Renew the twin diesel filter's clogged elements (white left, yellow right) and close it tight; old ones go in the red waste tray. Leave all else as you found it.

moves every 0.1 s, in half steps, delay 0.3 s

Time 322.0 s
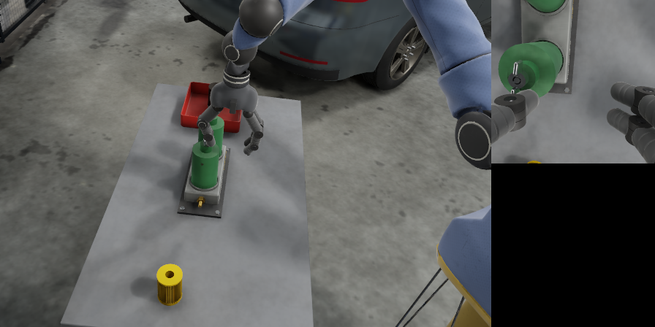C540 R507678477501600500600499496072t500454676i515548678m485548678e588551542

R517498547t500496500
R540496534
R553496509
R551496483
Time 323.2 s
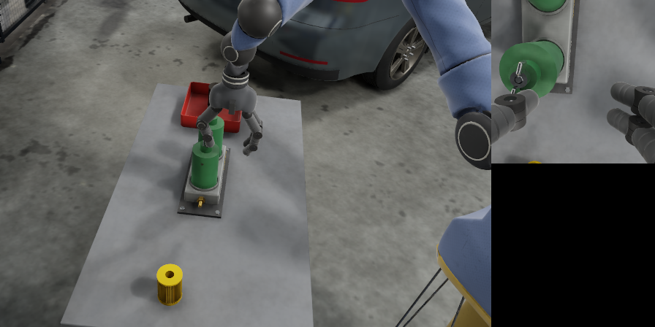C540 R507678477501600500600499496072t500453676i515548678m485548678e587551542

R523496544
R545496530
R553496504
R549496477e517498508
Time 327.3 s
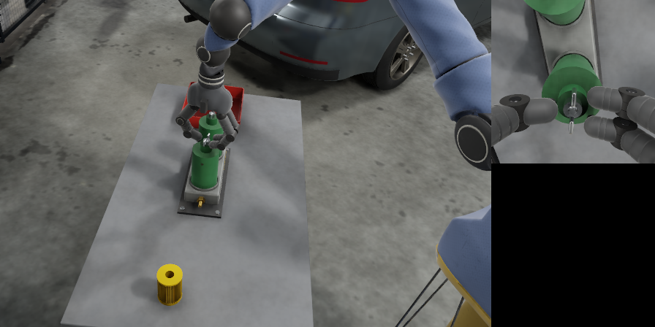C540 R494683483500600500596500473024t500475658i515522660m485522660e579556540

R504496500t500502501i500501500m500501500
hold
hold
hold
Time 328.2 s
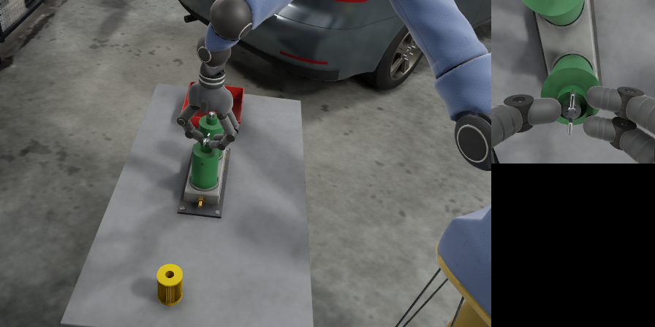C540 R494683483500600499596500473018t500479659i515520660m485520660e580556541

Ri500495500m500495500
Ri500495500m500495500
Ri500495500m500495500
Ri500495500m500495500
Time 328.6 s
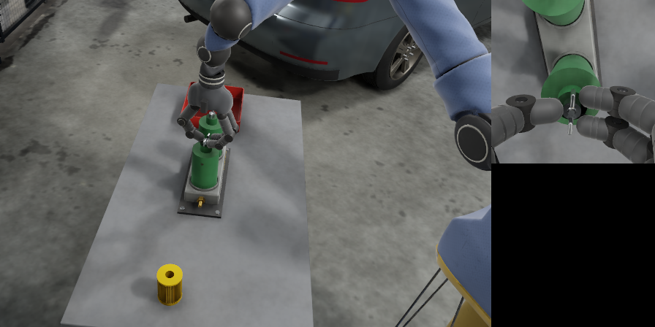C540 R494683483500600499596500473012t500479659i515514660m485514660e580556541

Rt500506497i500497498m500497498
Rt500510495i500495496m500495496
Rt500513493i500493494m500493494
R502496499500516500500t500509496i500494496m500494496
R504496498500542500500t500510496i500492496m500491496
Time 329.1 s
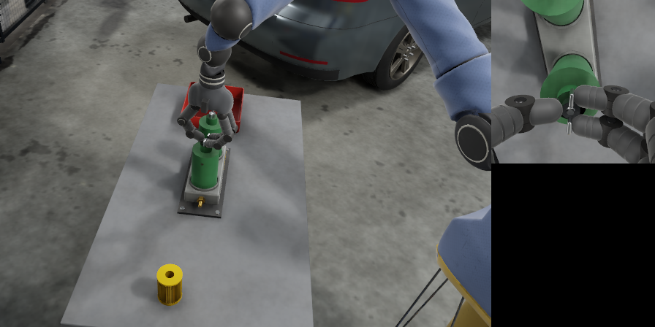C540 R495683483500600500596500473008t500479659i515509661m485509661e580556541

R504496498500560500500i500493497m500491496
R504496498500566500500t500510496
R504496498500566500500t500511495i500492496m500489494
R504498498500566500500t500509496i500494497m500490495
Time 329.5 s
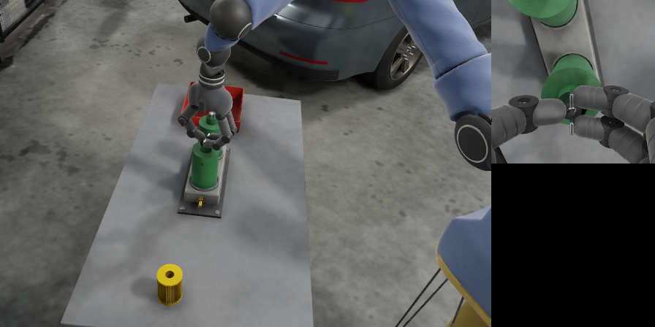C540 R494683483500600499591500459005t500482658i515508659m485510660e580558542

R502498499500566500500i500494496
R503498501500566500500t500510495i500494496m500489494
R503498501500566500500t500511494i500493495m500487492
R503498501499566498500t500512493i500493495m500485491
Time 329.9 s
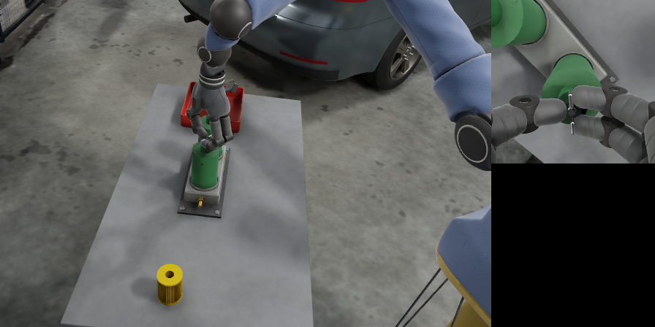C540 R494683483500600500561500420004t500482658i515508660m485511660e579561544

R503498501499566498500m500484491
R503498501500566500500i500494496m500483490e497498497
R501498502498568501500i500495497e500486491
R501498502498568501500m500483491
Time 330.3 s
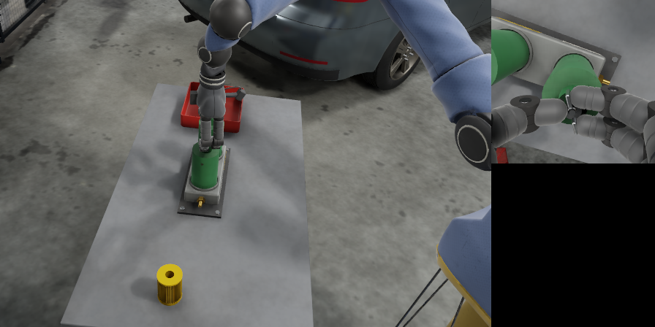C540 R494683483500600500516500401004t500483658i515506659m485513661e578565546

R501500502498558501500
R500500504500542500500i500498499m500481490
R500500504499530498500
R500500504499526498500
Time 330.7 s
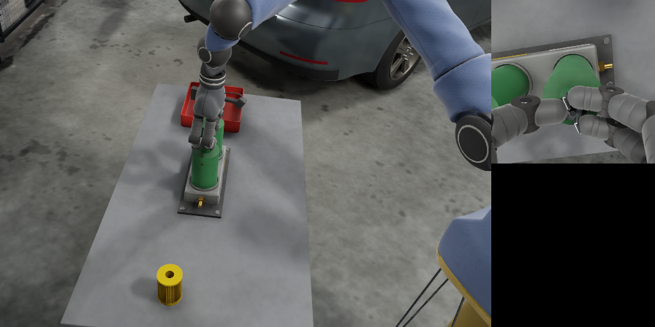C540 R495683483500600500467500406004t500483658i515504657m485516662e579563545

R500500504498526501500
R503498501500492500500
Ri500499501m500479489
Rt500511494m500477486
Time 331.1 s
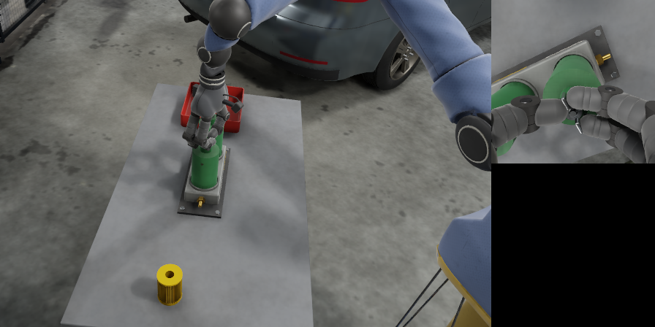C540 R495683482500600501446501416005t500483658i515504657m485517662e578565545

hold
hold
R503496501t500506497i500499499m500488494
R503494501t500501500i500500499m500499500
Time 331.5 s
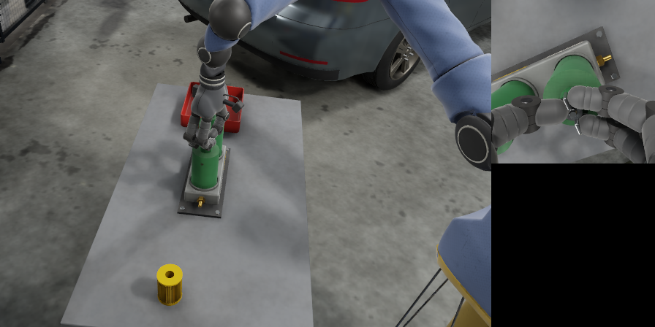C540 R495683482501600501450501414004t500484658i515504659m485516662e578564545

Rt500498500i500502500m500501500
R503492501t500497500i500503500m500502500
R502484499499500503500t500495500i500505500m500503499
R502476499497500504500t500492500i500513500m500506498
R502466499t500485500i500516500m500512497e513478494
R502458499t500483505i500526507m500521505e515450475
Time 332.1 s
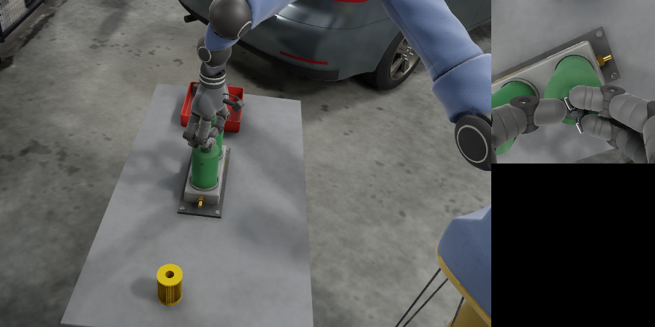C540 R495682483501600501449501414009t500482658i515506659m485520663e578564545

R503454496t500481514i500531519m500520515e514456478
R504458498500496500500t500483517i500525518m500514515
R502466504500480500500i500515511
R503474505500462500500m500504504
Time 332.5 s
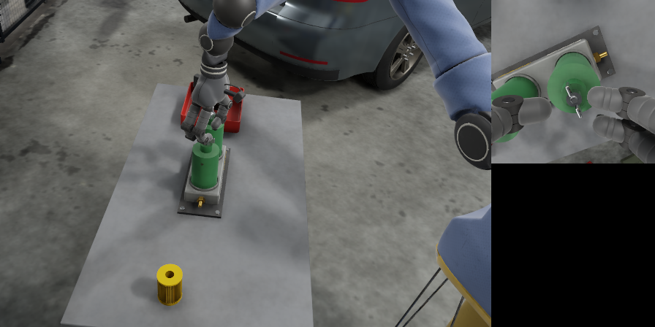C540 R495675483499600500449499414043t500466661i515527663m485535664e582558543

R504482514502444499500t500498502m500503502
R505486524502430499500t500501500
R507490534502426499500t500499500
R509494542501424502500
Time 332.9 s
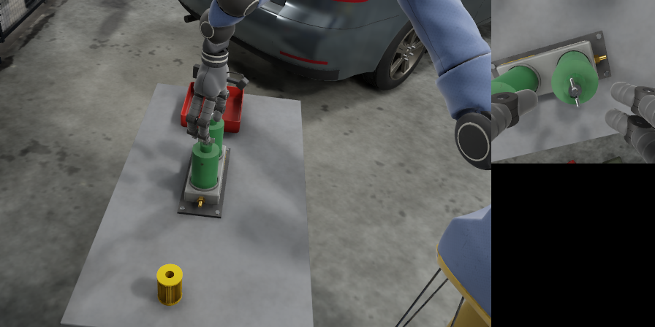C540 R495669484499600499468499405073t500451677i515548678m485546677e585553542

R509498547501424502500t500499500
R509498549502426499500
R508498551502426499500e515500508
R508498549503424501500e518500509
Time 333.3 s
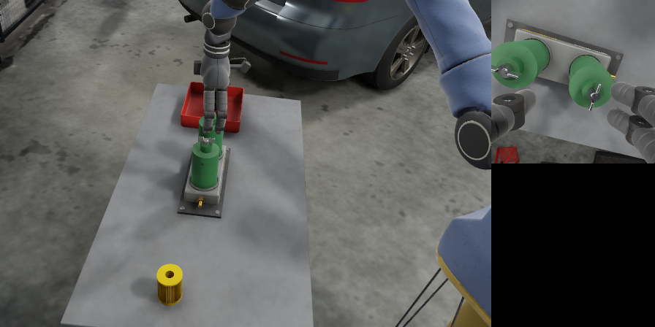C540 R496668492499600499523499403075t500450677i515548678m485548678e590549542

R509500549503424501500
R509500547503426501500
R509500542503426501500
R508500536503426501500
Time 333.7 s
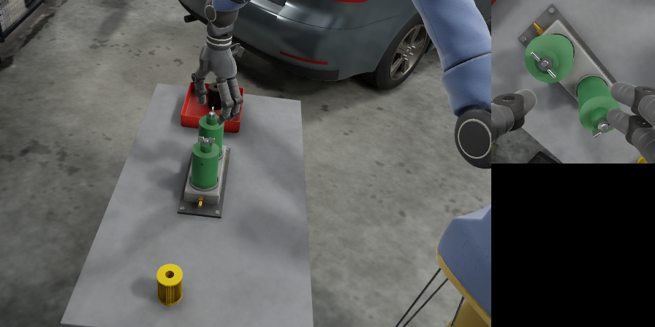C540 R497668503500600499572499431075t500450677i515548678m485548678e595548544

R506500528503438501500
R504498518502452499500
R504498509500474500500
hold
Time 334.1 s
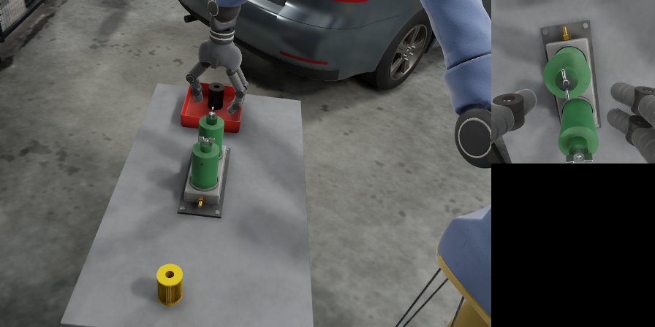C540 R498669512499600499598500479075t500450677i515548678m485548678e599544542

hold
hold
hold
hold
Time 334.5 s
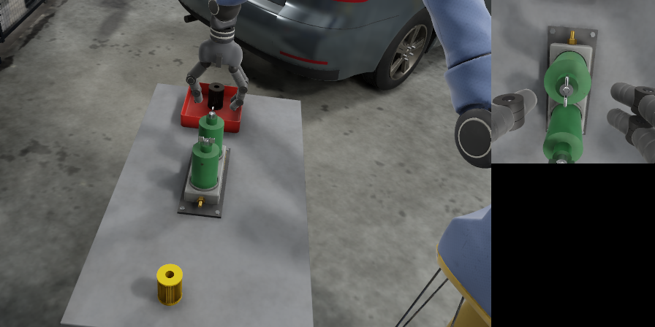C540 R498670514500600499600500496075t500450677i515548678m485548678e600542541

R501494497
hold
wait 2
R537504494
R572510489
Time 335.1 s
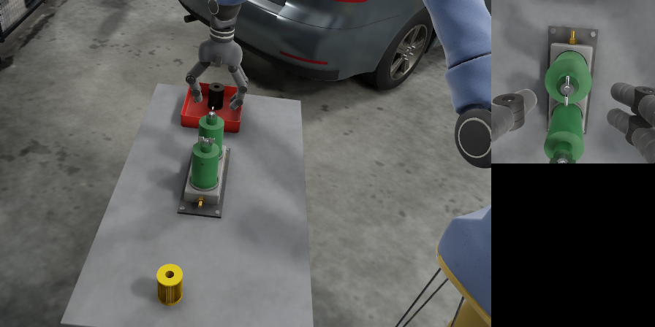C540 R498669514500600499600500495075t500450677i515548678m485548678e599542541

R587512488
R581514489e545502521
R545526497502498499500e512508512
R508536507
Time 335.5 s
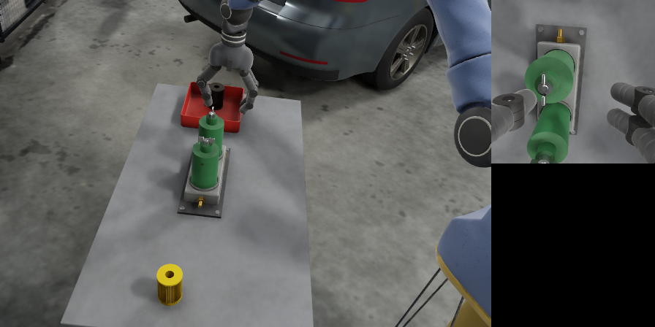C540 R507671513499600499600501495075t500450677i515548678m485548678e605542544

R483530525501498497500
R472512539
R462498528
R457494507
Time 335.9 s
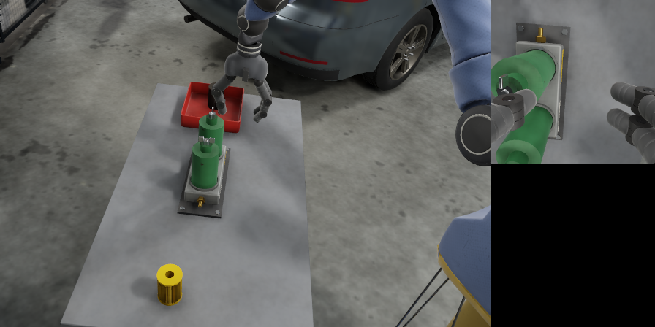C540 R514678513499600500600501496075t500450677i515548678m485548678e610544547

R458496480
R468498460t500497500
R492496451t500496500
R522496452
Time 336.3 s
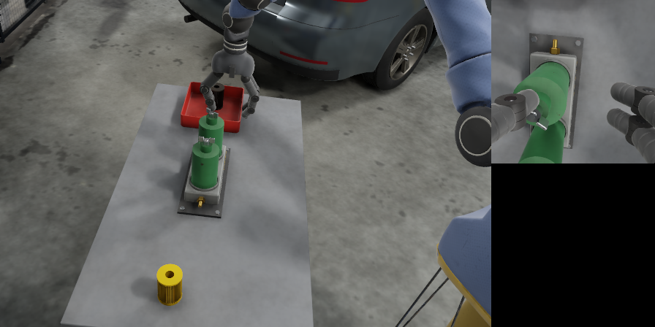C540 R506678518500600500600500497073t500453676i515548678m485548678e604546546

R543494469
R553494491t500501500
R549496515t500503500
R535496537t500504500
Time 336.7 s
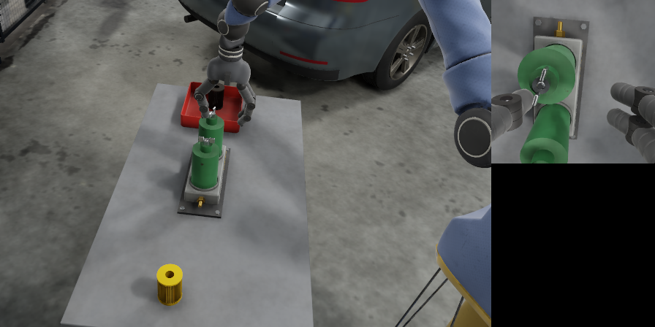C540 R505679509500600501600500496078t500447677i515548678m485548678e600546544

R509498549t500505500
R483498550t500503500
R462498531t500501500
R452496507e454506486
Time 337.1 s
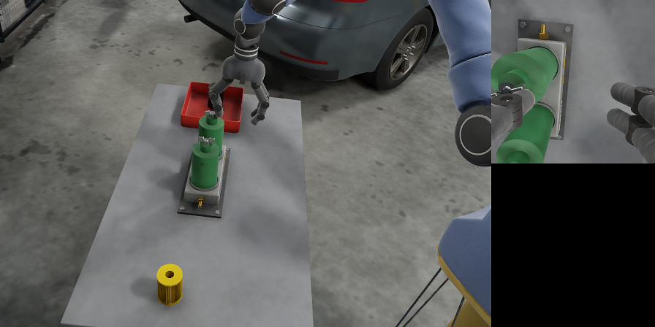C540 R514678513499600500600501497076t500450677i515548678m485548678e608545548

R458496480t500497500e452504483
R471496461
R497496451t500496500
R521494450t500497500
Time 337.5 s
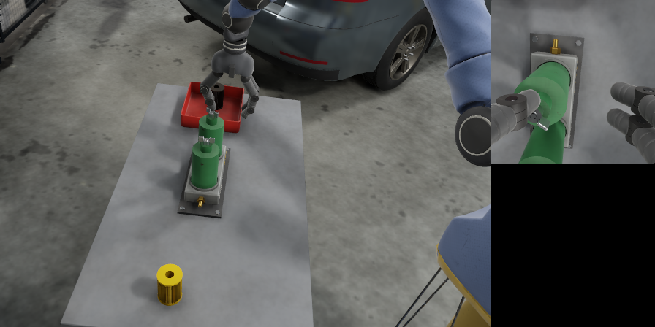C540 R505678518500600500600500497071t500454676i515548678m485548678e604546547

R542494467
R553496491
R548496517
R533496538t500503500
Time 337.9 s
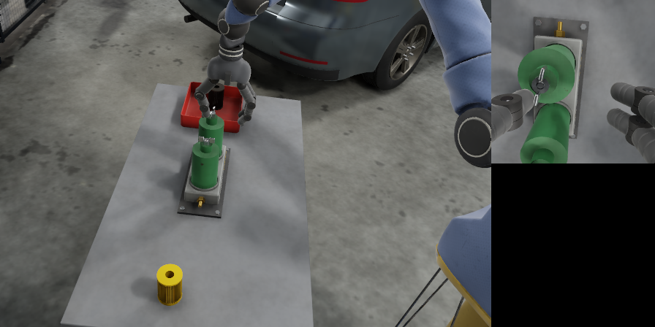C540 R505678509500600501600500496077t500448676i515548678m485548678e600546544

R509498549t500504500
R483498550
R462498531t500501501
R452496507t500499501
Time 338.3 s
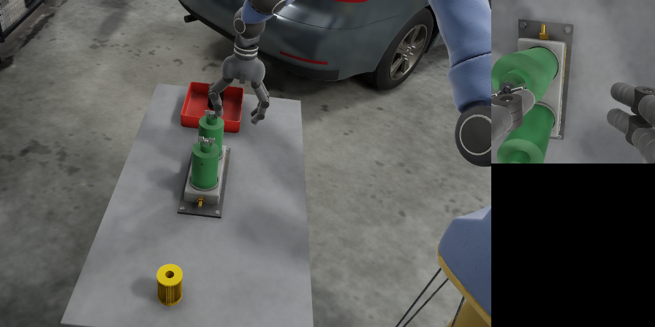C540 R513678513499600500600501497076t500450676i515548678m485548678e608545548

R457496478t500497501
R472496458
R496496449t500496500
R522496452t500497500
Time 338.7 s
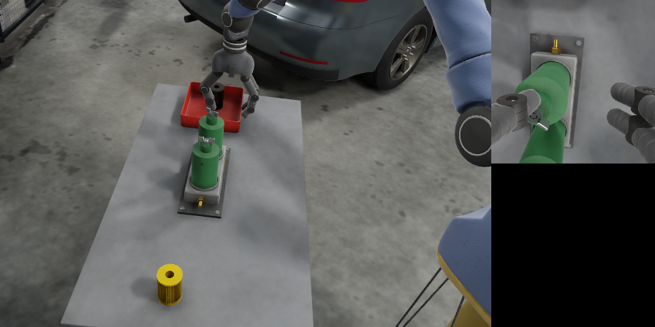C540 R505678518500600500600500497071t500454677i515548678m485548678e604546547

R543496469
R553496491
R548496517e538500515
R533496538t500504499e532500512
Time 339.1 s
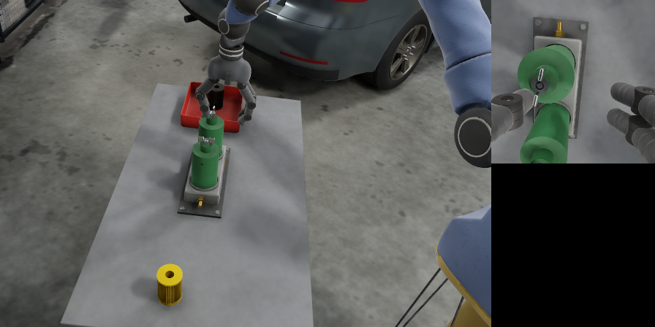C540 R506678509500600501600500496078t500448677i515548678m485548678e600546545

R508496549t500504499e512502508
R482496550
R462498531
R452498507
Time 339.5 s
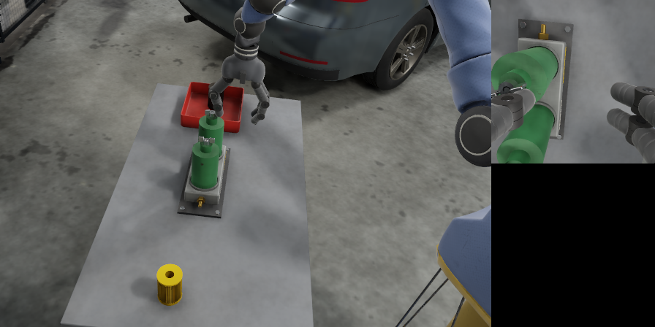C540 R514678513499600500600501498076t500450677i515548678m485548678e608545548

R458496480
R472496458t500496500
R498494448t500496500
R524494451t500497501
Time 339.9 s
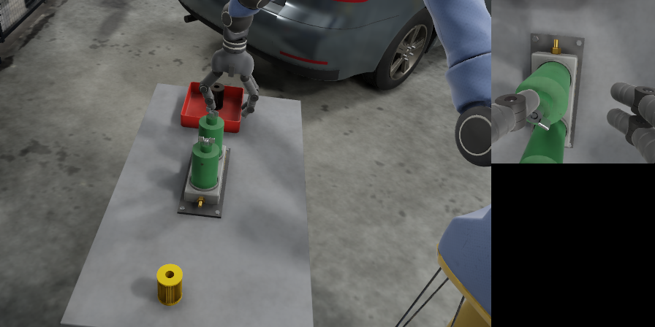C540 R505678518500600500600500497072t500453676i515548678m485548678e604546547

R544496471
R551496492
R546496518t500503500
R533496538t500505500
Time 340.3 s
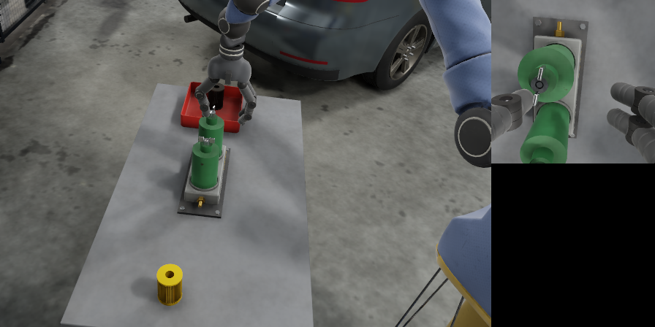C540 R506678509500600501600500496078t500447677i515548678m485548678e600546545

R508498549t500505500
R482498550
R462498531
R452498505
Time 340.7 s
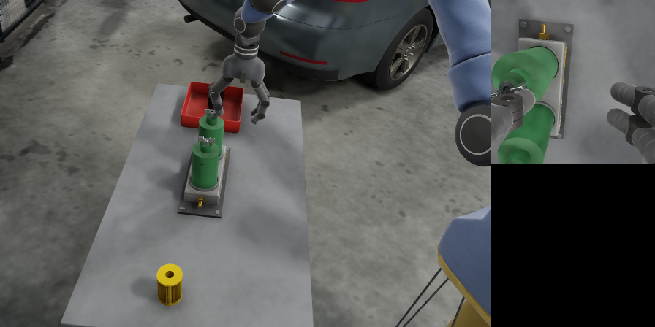C540 R514677513499600500600501498076t500450677i515548678m485548678e608546548

R459498477t500498499
R474496459
R501494451t500499500
R516494455
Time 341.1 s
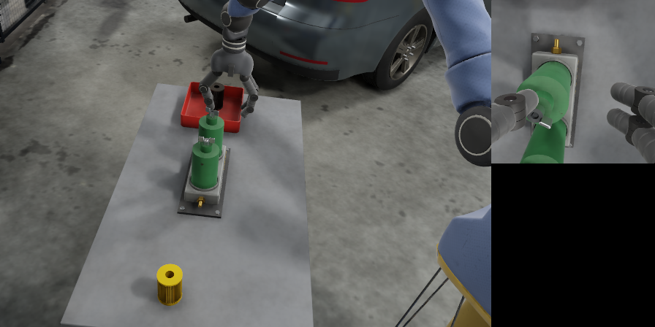C540 R505678518500600500600500497073t500452677i515548678m485548678e604547547

R492496477e481504493
R462498500e463506486
R465500505
hold
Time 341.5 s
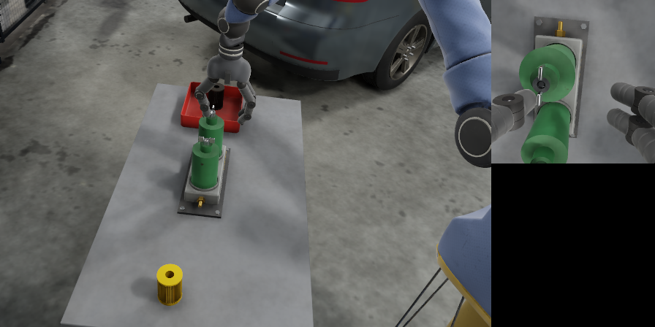C540 R504677509500600501600500497075t500451677i515548678m485548678e600547545

hold
hold
hold
R497508508500496500500t500504496i500494494m500496497
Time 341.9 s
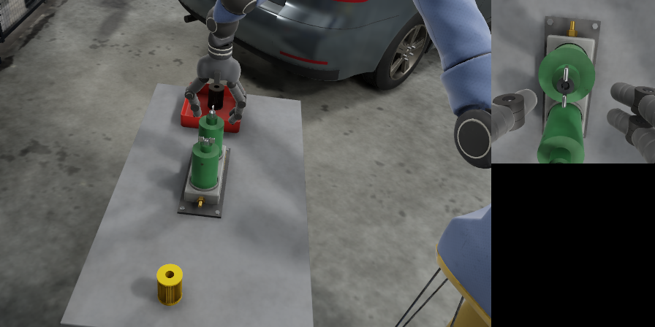C540 R498678509500600500600500497075t500451677i515548678m485548678e595547543

R492518517500492500500t500509489i500486482m500488484
R490522522500490500500t500512484m500487483
R493518519500492500500t500512486i500490489m500489487
R498510510500496500500t500509492i500490497m500490495
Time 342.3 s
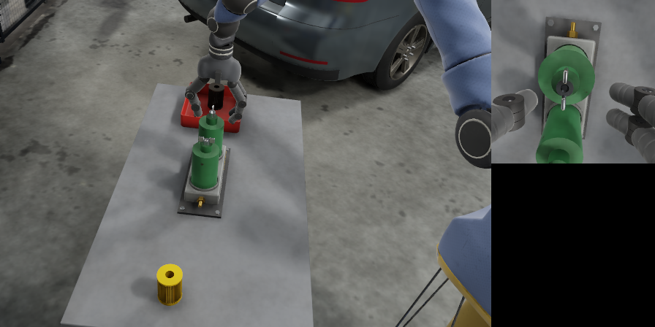C540 R498679510500600500600500499069t500453675i515544675m485545676e595547543

R501500502501498502500i500488499m500490498
Rt500503499i500495500m500494500
Rt500504500i500495500m500495500
Rt500505500m500496500
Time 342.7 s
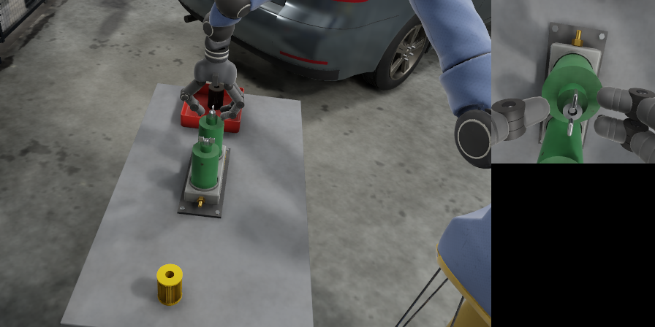C540 R496683514500600500600500503039t500468659i515529660m485530661e593549544

Rt500502500i500499500m500500499
Rt500504499i500498499m500498499
Rt500503500i500499500m500498500
Rt500502499i500498499m500498500
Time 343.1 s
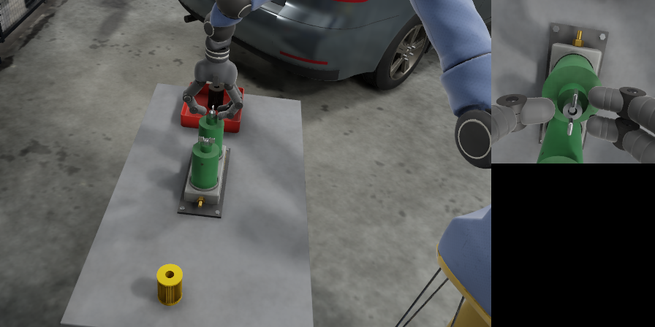C540 R496683514500600500600500504028t500472659i515522660m485523660e593549544

Rt500503499i500496499m500496499
Rt500504500i500495500m500495500
Rt500504501
Rt500504501i500496501m500496501
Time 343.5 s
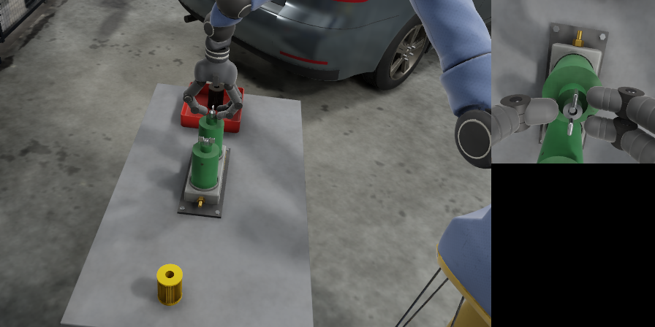C540 R496683514500600500600500504024t500475658i515521660m485522660e593549544

Rt500504500i500496500m500496500
Rt500504500i500495500m500495500
Rt500499500i500495500m500495500
Ri500495500m500495500
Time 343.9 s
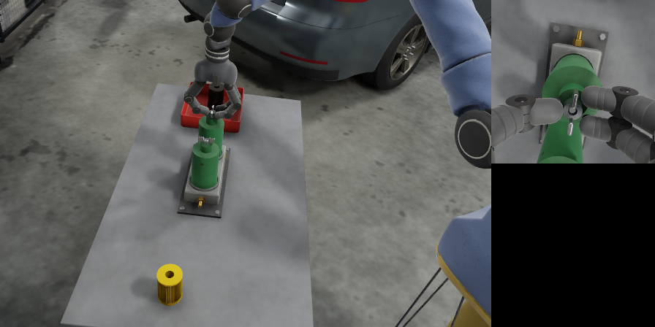C540 R496683514500600500600500504014t500480659i515516660m485517660e593549544

Ri500501500m500495500
Ri500502500m500495500
Rt500503499i500499499m500500499
Rt500506498i500495499m500499499
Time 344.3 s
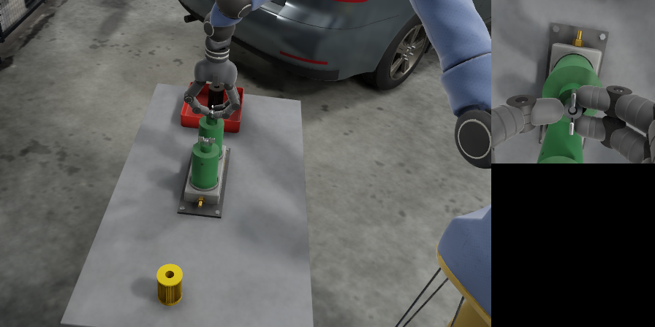C540 R496683514500600500600500504009t500479659i515511660m485511660e593549544

Rt500507497i500494498m500498498
Rt500505498i500496499
R504496498500494500500t500505498i500496498
R504492498500484500500
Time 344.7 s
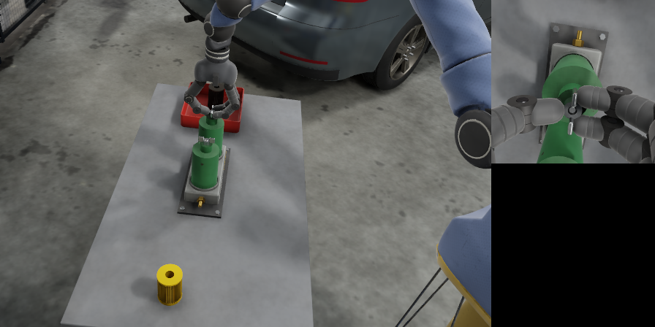C540 R496683514500600500600500504008t500481659i515511660m485510660e593549544

R504486498500482500500
R504476498500488500500
R504464498500494500500
R507452497
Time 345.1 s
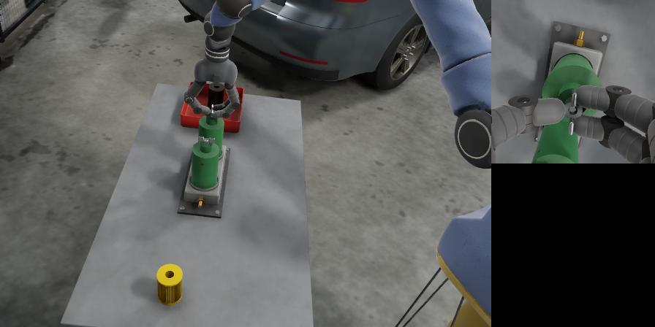C540 R496682514500600500599500511007t500481659i515511660m485510660e593549543

R523452487500502500500
R551466472500506500500
R574492459500508500500
R583520455500506500500
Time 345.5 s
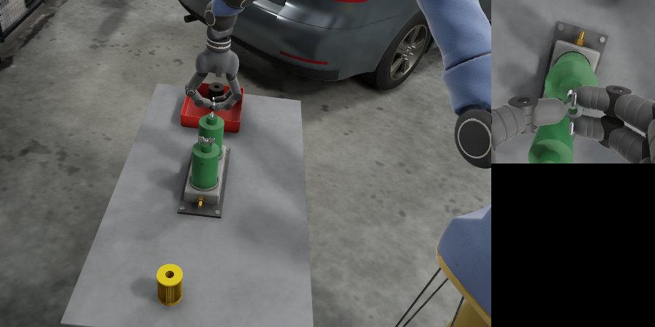C540 R497674513500600500599500515007t500481659i515511660m485510660e596545541

R580542454499506498500
R575556456499506498500t500506498i500495498m500496498
R570568461499506498500t500505498e504534527
R565574463499506498500e492538526
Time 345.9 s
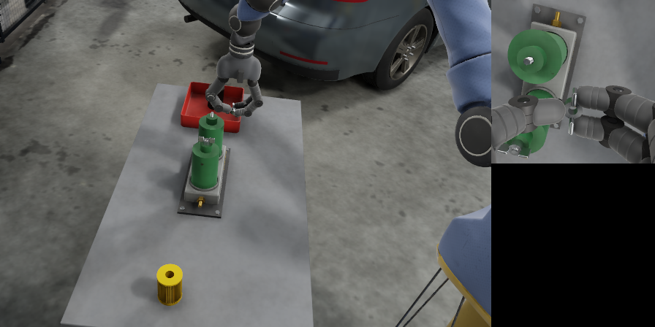C540 R512675505499600500599501510007t500481659i515511660m485510660e605543545

R559580466500506500500e484544527
R551584472498506501500e477550526
R544590477497506499500t500506497
R535594480500506500500i500494497m500495498
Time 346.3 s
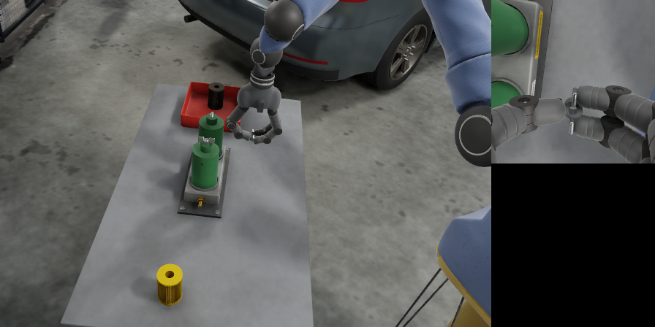C540 R526691497500600500600500505007t500481659i515511660m485510660e606550550

R528596485500506500500
R519596489500506500500
R515584493501506502500
R509562496501506502500
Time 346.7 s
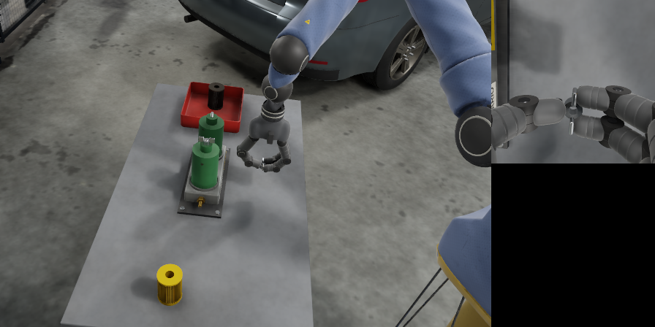C540 R535712493500600500600500501006t500482659i515511660m485510660e599562555

R505536497
R504514498
Rt500505497i500495497m500496498
Rt500505498
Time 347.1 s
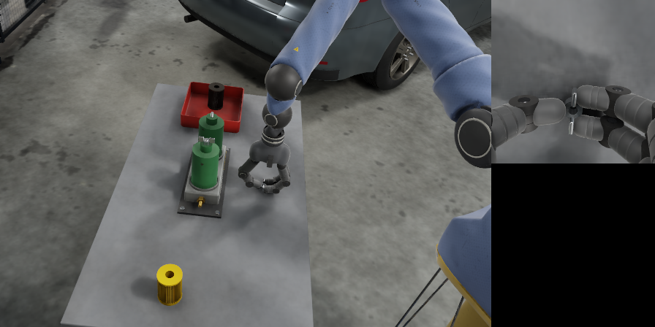C540 R537729491500600500600500497006t500482659i515511660m485510660e591577560

Rt500504498i500496498m500497498
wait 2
R502496499t500501499i500499499m500499499
R502494499t500499500i500501500m500501500
Rt500498500i500502500m500502500
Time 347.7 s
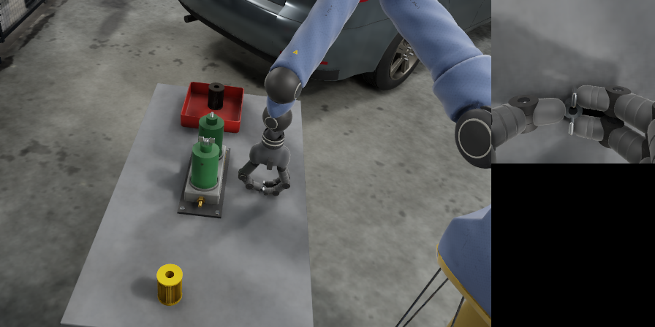C540 R537730491500600500600500497007t500481659i515511660m485510660e590579560

R501494497t500497500i500503500m500503500
R501486497t500496500i500504500m500504500
R504478498t500490501i500513500m500514500
R504472498t500493500i500513500
